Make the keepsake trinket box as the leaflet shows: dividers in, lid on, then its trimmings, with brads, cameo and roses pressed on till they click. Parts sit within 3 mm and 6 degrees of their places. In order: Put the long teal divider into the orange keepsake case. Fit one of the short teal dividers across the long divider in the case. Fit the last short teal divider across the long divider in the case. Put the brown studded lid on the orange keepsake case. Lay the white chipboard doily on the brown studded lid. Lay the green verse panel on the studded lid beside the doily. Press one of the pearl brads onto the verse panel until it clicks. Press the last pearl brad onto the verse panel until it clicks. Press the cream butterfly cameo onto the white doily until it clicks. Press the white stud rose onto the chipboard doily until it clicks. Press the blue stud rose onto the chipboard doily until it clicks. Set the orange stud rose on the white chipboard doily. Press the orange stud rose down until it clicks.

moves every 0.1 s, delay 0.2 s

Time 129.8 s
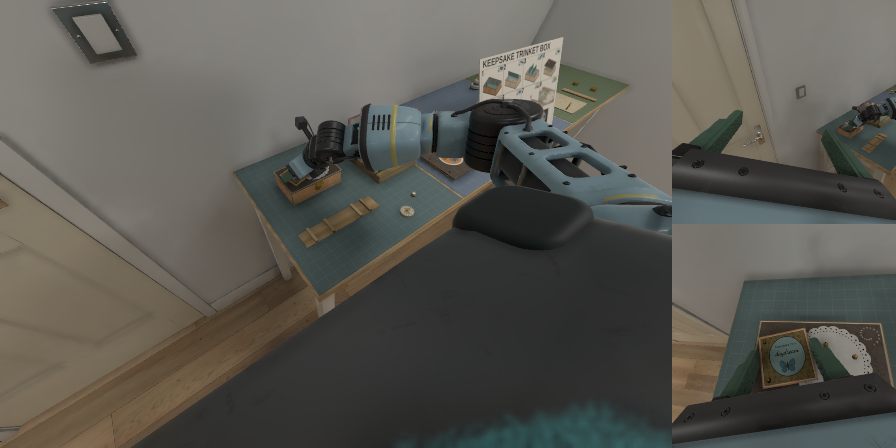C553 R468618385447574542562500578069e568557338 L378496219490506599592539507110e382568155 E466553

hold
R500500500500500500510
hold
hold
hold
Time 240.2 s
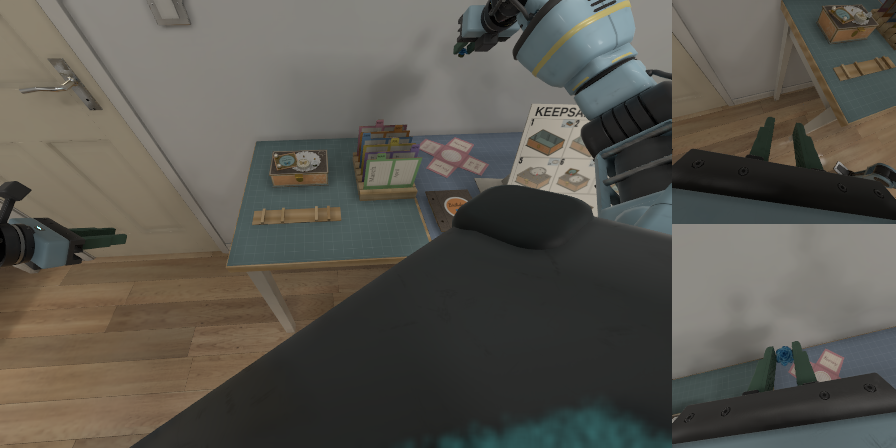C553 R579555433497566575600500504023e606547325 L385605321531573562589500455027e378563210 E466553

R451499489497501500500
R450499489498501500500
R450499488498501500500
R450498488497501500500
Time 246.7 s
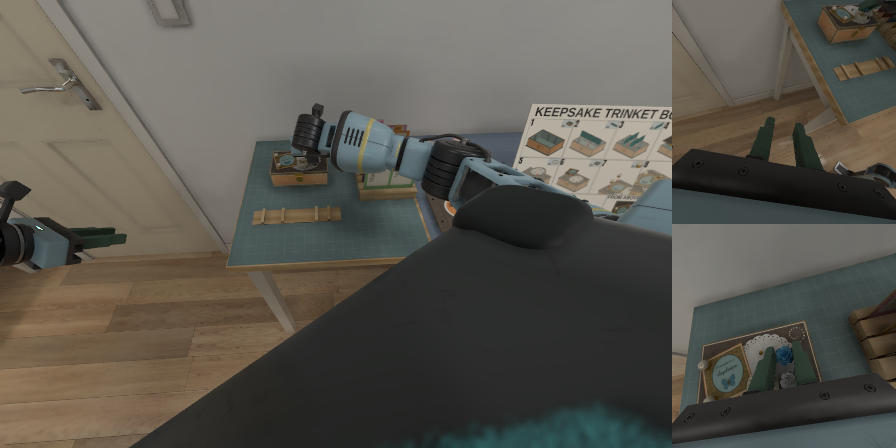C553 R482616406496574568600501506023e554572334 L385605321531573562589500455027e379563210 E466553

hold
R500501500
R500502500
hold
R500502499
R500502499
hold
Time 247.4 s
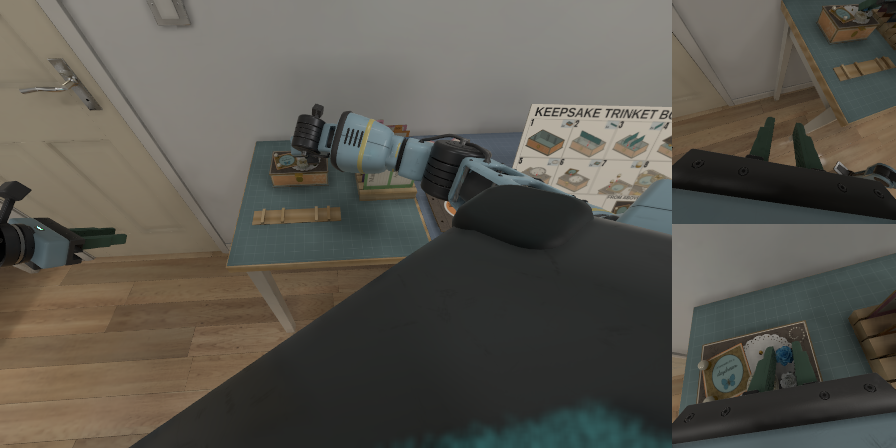C553 R482617406496574568600501506023e554572334 L385605321531573562589500455027e379563210 E466553

R501501500500500500510
R501501500500500500509
hold
hold
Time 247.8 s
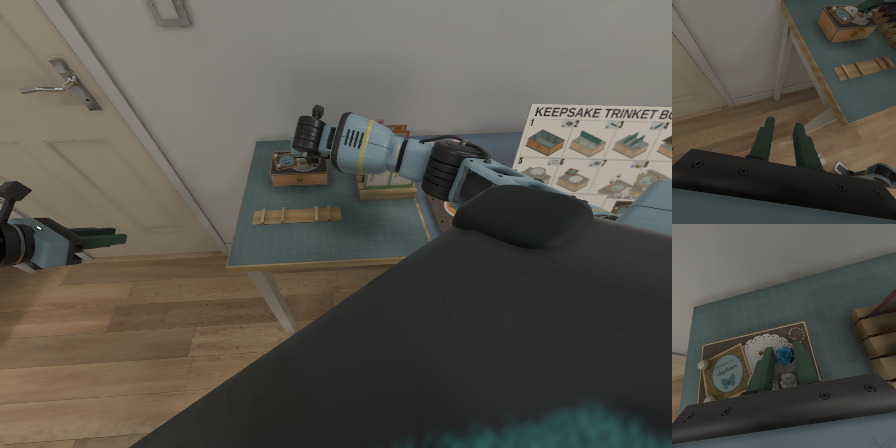C553 R483617406495573568600501505032e554572334 L385605321531573562589500455027e379563210 E466553

R500499500
R500494500
R500488499
R500482496
R500478494
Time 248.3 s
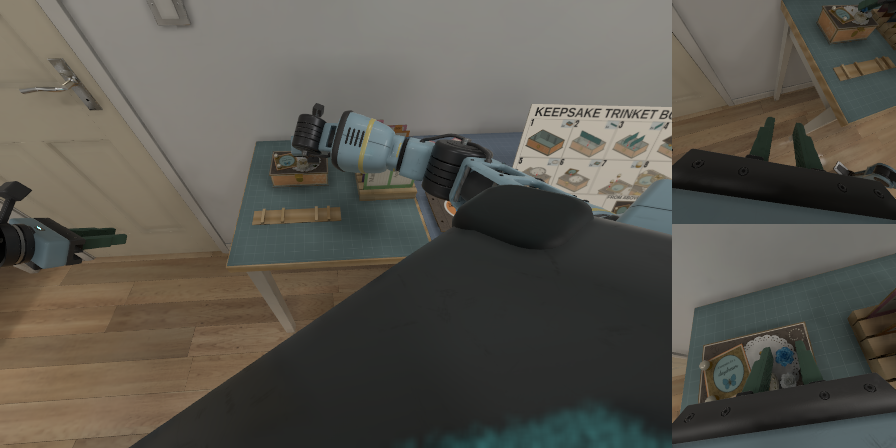C553 R483615406496573568600501505032e554572334 L385605321531573562589500455027e379563210 E466553

R500478493
R500482492
R500490495
hold
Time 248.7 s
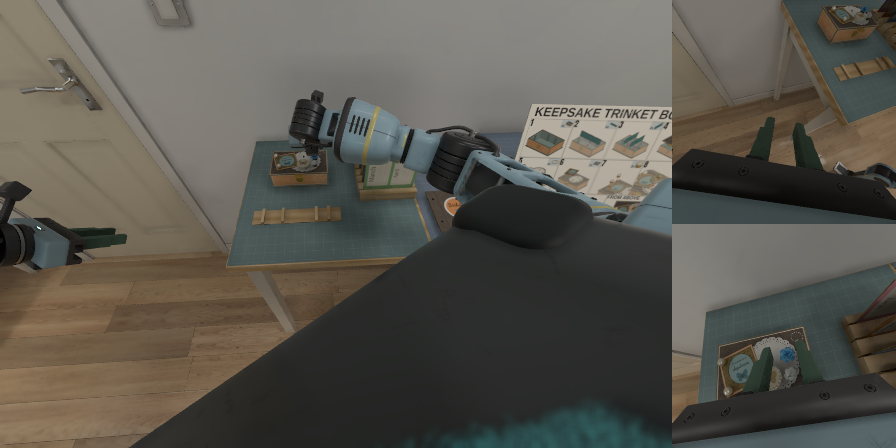C553 R483606403495573568600501506032e556569335 L385605321531573562589500455027e379563210 E466553

R500500500
hold
R501498500
R507489499
R514477499
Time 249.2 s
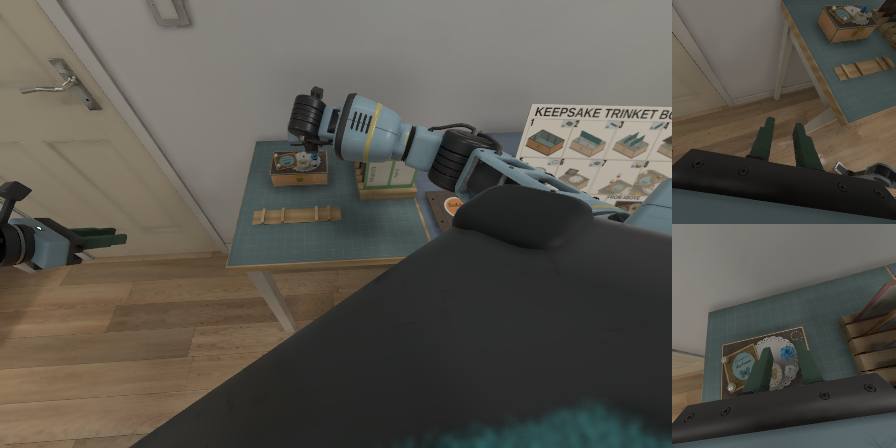C553 R483605402496573568600501506032e557568336 L385605321531573561589500455027e379563210 E466553

R521466499
R524460498
R527457498
R528455498
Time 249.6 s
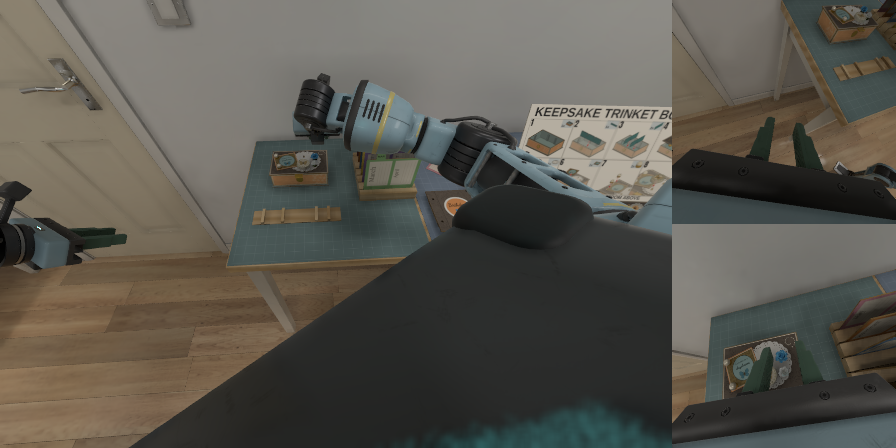C553 R488596402495573568600501506032e562565337 L385605321531573562589500455027e379563210 E466553

R528454499e521477502
R528454499
R529454498
R529454498500500499506
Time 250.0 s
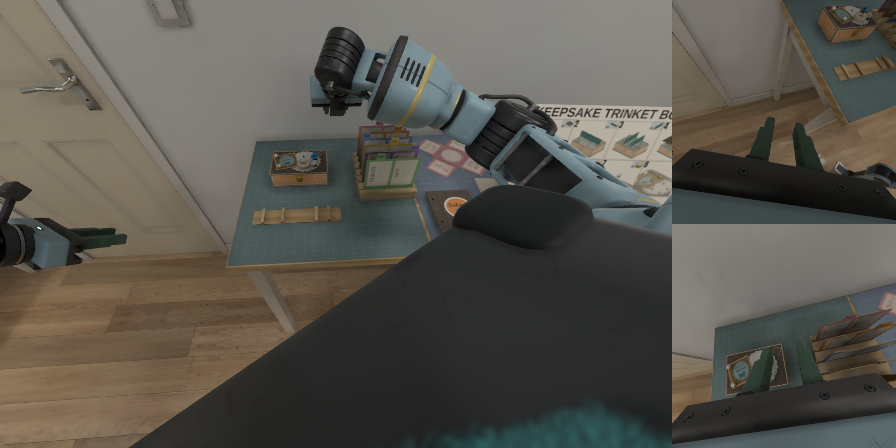C553 R500576401495573568600501506032e573556338 L385605321531573562589500455027e379563210 E466553

R530456498
R532460498500500500512
R537468497
R542476496499500500507
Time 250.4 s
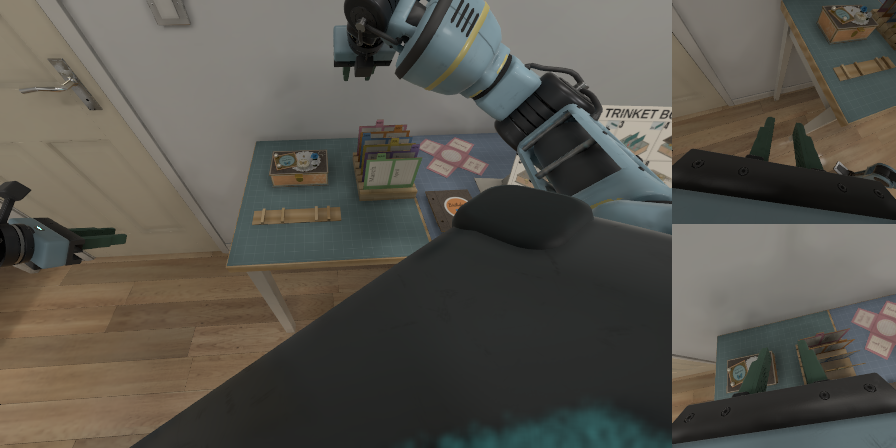C553 R513556400496573568600500506038e581548337 L385605321531573562589500455027e379563210 E466553

R547485496
R551492496500500500500
R553498496
R553499496
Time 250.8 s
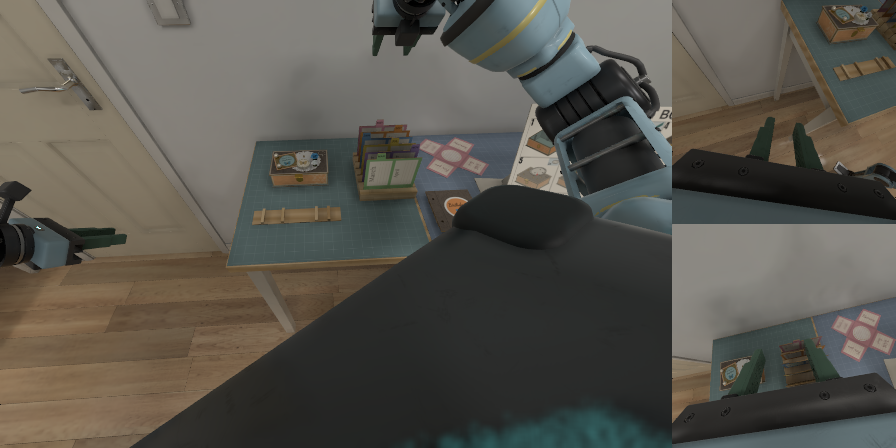C553 R531545398496574568600500506055e594544332 L385605321531573562589500455027e379563210 E466553

R552500495500499500500
R549500495
R542500496
R533500497
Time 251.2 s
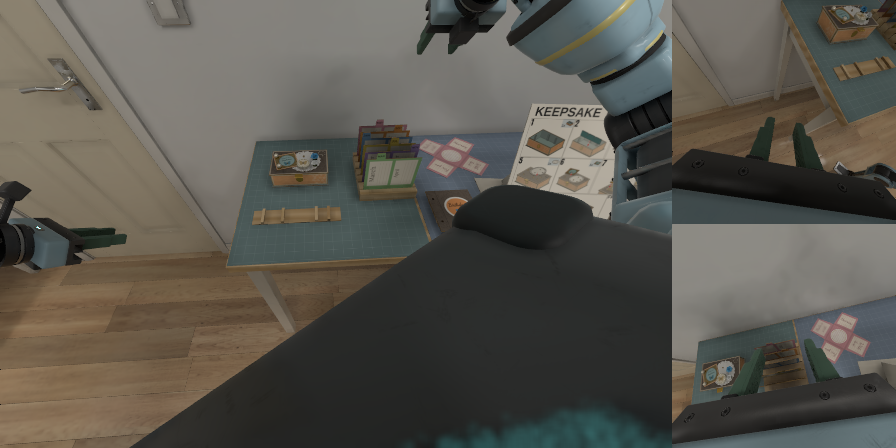C553 R554544397495573568600500507055e612542321 L385605321531573562589500455027e379563210 E466553

R518500499
R506500500
hold
hold
